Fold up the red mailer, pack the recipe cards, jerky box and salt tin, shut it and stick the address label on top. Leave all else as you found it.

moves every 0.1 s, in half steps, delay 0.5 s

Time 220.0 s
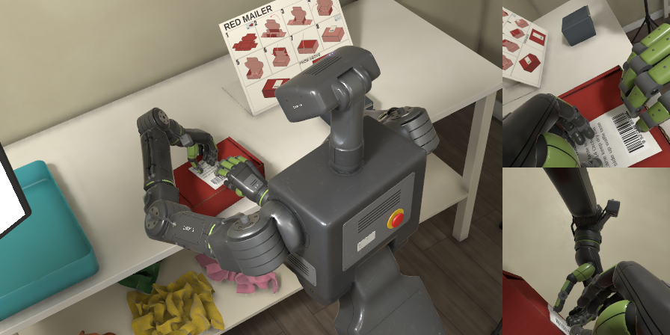C544 R452822577443547568455414522020t515528624i521564625m504564625r487565622l473567609e539802595 L438827593509599487429498430024t515472624i521434625m504433625r487432622l473431609e426791513

Lr499495502
hold
hold
hold
Lm499490504r500495501
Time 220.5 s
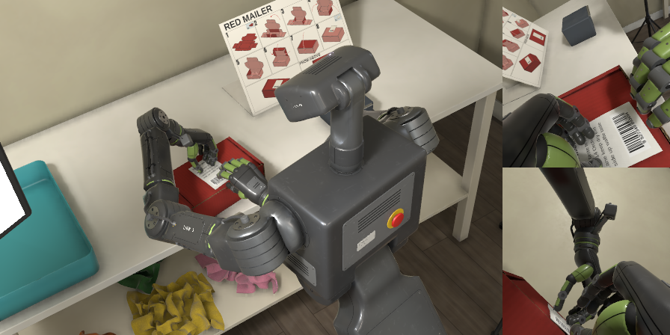C544 R453822575443547567455414522020t515529624i521564625m504564625r487565622l473567609e539802595 L438827593510599487429498430023t515472624i521434625m504434625r487432622l473431609e426791513

R501500503
Lr500496501
R499500502
hold
Lr499497501
R504498501 L502516497
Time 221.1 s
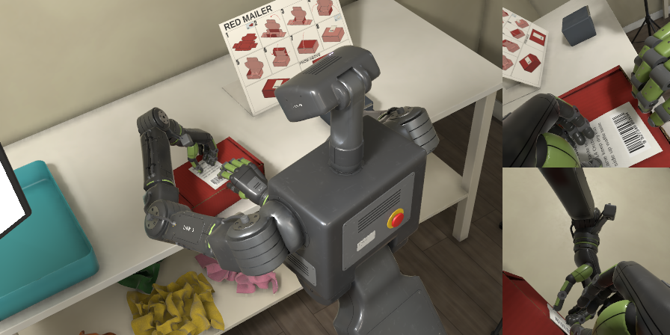C544 R454822575443547568455414522020t515529624i521564625m504564625r487565622l473567609e539802595 L438827593509599488429498430023t515472624i521434625m504434625r488432622l473431609e426791513

R520492499e521506502 L502510497
R538484501500498500500e543510508 L501506496
R550478522502492501500 L502504497m499490504r500498501
R556476545502488501500 L503506495r500499500
R559474559500486500500 L514508483501500503500r500501500
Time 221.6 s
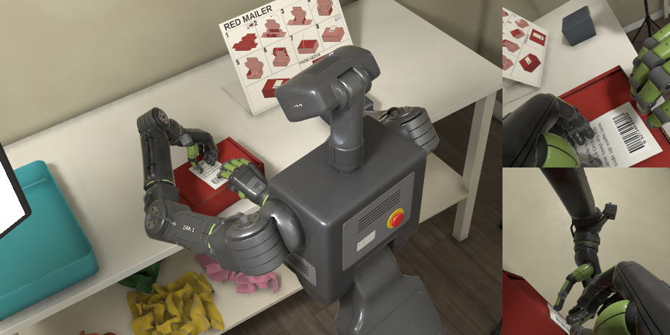C544 R453822575443547568455414522020t515529624i521564625m504564625r487565622l473567609e539802595 L438827593510599487429498430023t515472624i521434625m504434625r487432622l473431609e426791513

R560476565499484502500e602430543 L527508468504500505500r500502499e485526461
R560476565499484502500e604422532 L535508456504500508500m500492502r500503499
R561474563500486500500e607422520 L536508454506502509500
R558476561500486500500e608430506 L535510456505502506500m501494501
R553478560500486500500e603434495 L530510460504502505500
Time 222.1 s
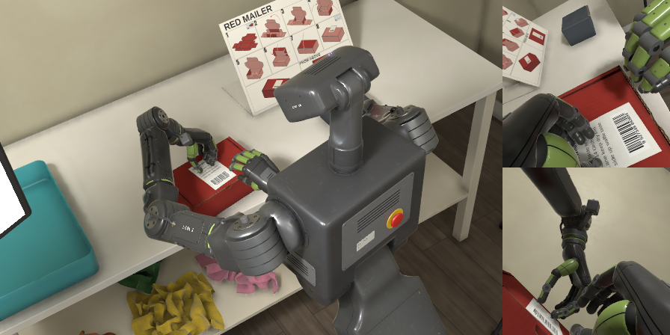C544 R464818582439547564453414519020t515529624i521564625m504564625r487565622l473567609e558797603 L438826592509599487429497429024t515472624i521434625m503432626r487430623l473431609e425792511

R544482549500488500500e581448487 L517508471m501498501
R534486535500492500500e558462486 L506506485m501500501
R516492518500496500500 L500498493497500501500m501501500
R504496505 L499490494m502502500
R499498497 L499482494m501504499
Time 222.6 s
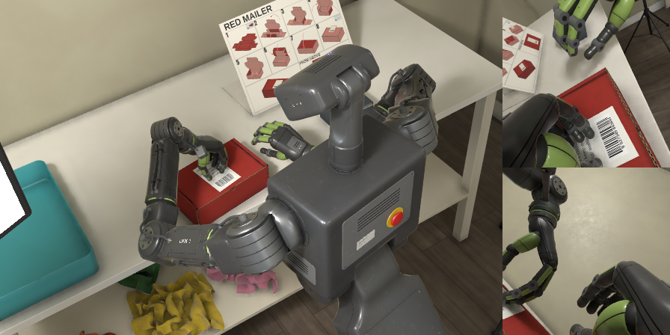C544 R480812599431547555451414513020t515529624i521564625m504564625r487565622l473567609e586777608 L447827583502600494429497429026t515472624i521434625m503428627r487433622l473431609e422800500

L499476497m501505499
L499482497m500505499
Lm500504498
hold
Lm500503498
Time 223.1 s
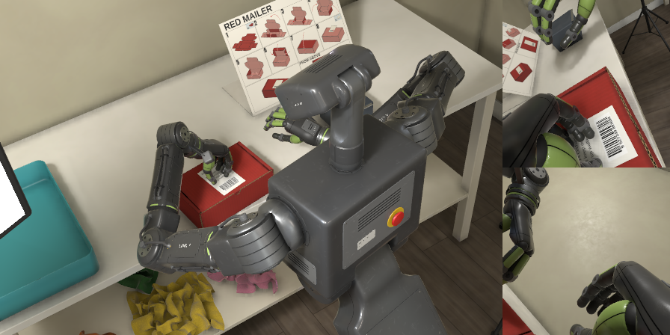C544 R485809606428547551451414510020t515529624i521564625m504564625r487565622l473567609e594772606 L448826581501600494429496430026t515472624i521434625m505428627r487433622l473431609e421799499

hold
Lm499503499
R499498494
R497496493
Lm500502499
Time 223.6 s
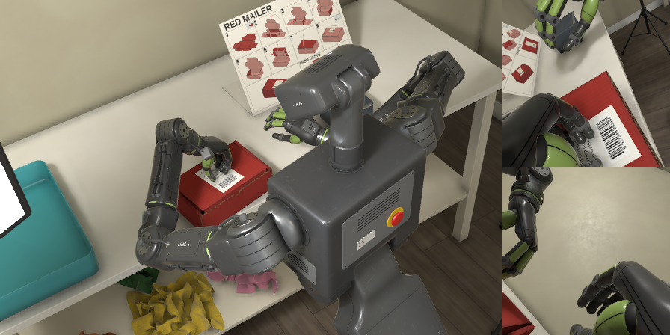C544 R485809606428547551451414510020t515529624i521564625m504564625r487565622l473567609e594772606 L448824581501600493429496430024t515472624i521434625m505433626r487433622l473431609e421799499

hold
Lm500501499
hold
hold
Li500500501
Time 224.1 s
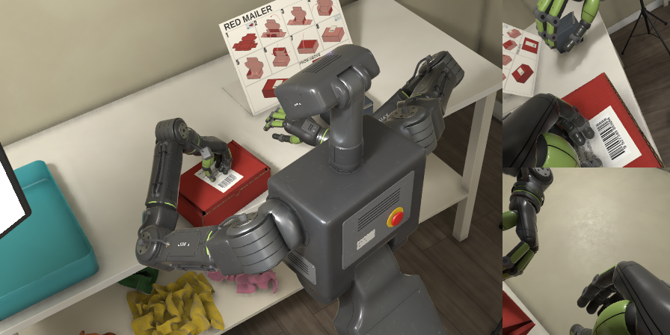C544 R485809606428547551451414510020t515529624i521564625m504564625r487565622l473567609e594772606 L448824581501600493429496430023t515472624i521434625m504434625r487433622l473431609e421799499

R499498494t500496500i500504500m500504500r500504500l500504500
R486502474498502499500t500485500i500515500m500515500r501512500l500515500
R468506447495504497500r500512500 Lm500499500
R451510423489508495500r500510500l500508500e416546520
R443512410484510492500r500505500l500502500e388556516 Lm500499501
R443512410479514488500e377562503 L499498497
R449512419474518485500e379562490 Li500500499
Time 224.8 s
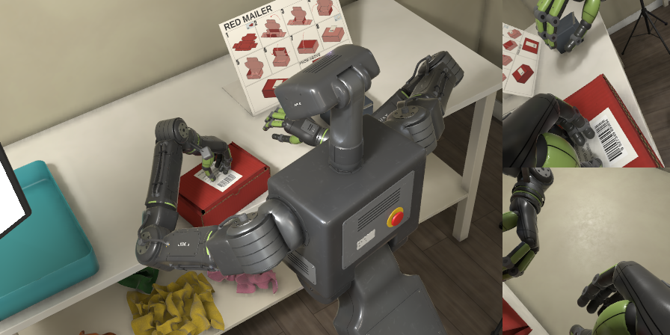C544 R484809604428548551451414511031t515524624i521570626m504570625r487569622l473573609e592773607 L448824581501600494429496430023t515472624i521434626m504435625r487433622l473431609e421798499

R452512429471520483500e380558477
R453514434471520483500e386554466
R461522447476516486500e411544464
R470530465485510490500
R479534481490506493500
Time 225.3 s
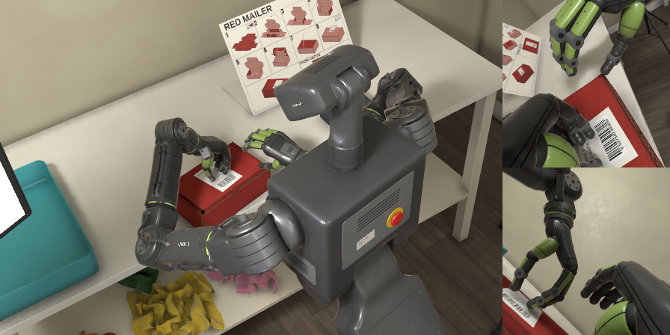C544 R471814582439562549445422531050t515514624i521579625m504579625r488579622l473582609e563788608 L448824581501600494429496430023t515472624i521434626m504434626r487433622l473431609e421799500

R485534487492504497500
R491522492
R498508496
hold
hold
